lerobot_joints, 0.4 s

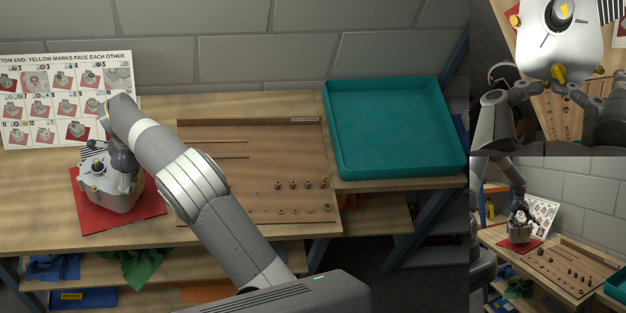R joints -39 44 -18 83 -3 64 23, 622 295 169, 1 0 -100, 93 -37 1, 11, tips 0 -18 158, 30 120 161, 0 16 160, -30 122 159. Torso joints 865. Base. Camera -160 240 1441, 52 -15 -84, -21 -98 4
{"j1.pos": -39.5, "j2.pos": 44.4, "j3.pos": -17.6, "j4.pos": 83.2, "j5.pos": -2.5, "j6.pos": 63.8, "j7.pos": 22.7, "grip.pos": 7, "thumb_x.pos": 0.0, "thumb_y.pos": -18.3, "thumb_z.pos": 157.5, "index_x.pos": 30.3, "index_y.pos": 120.4, "index_z.pos": 160.5, "middle_x.pos": 0.0, "middle_y.pos": 16.0, "middle_z.pos": 160.4, "ring_x.pos": -30.3, "ring_y.pos": 122.4, "ring_z.pos": 159.1, "t1.pos": 865.0, "forward.pos": 0.0, "left.pos": 0.0, "turn_left.pos": 0.0}

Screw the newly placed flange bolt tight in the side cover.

{"j1.pos": -39.7, "j2.pos": 44.4, "j3.pos": -17.9, "j4.pos": 83.3, "j5.pos": -2.2, "j6.pos": 63.8, "j7.pos": 23.8, "grip.pos": 1, "thumb_x.pos": 0.0, "thumb_y.pos": -13.3, "thumb_z.pos": 157.5, "index_x.pos": 30.3, "index_y.pos": 125.0, "index_z.pos": 157.0, "middle_x.pos": 0.0, "middle_y.pos": 11.0, "middle_z.pos": 159.4, "ring_x.pos": -30.3, "ring_y.pos": 124.4, "ring_z.pos": 157.1, "t1.pos": 865.0, "forward.pos": 0.0, "left.pos": 0.0, "turn_left.pos": 0.0}
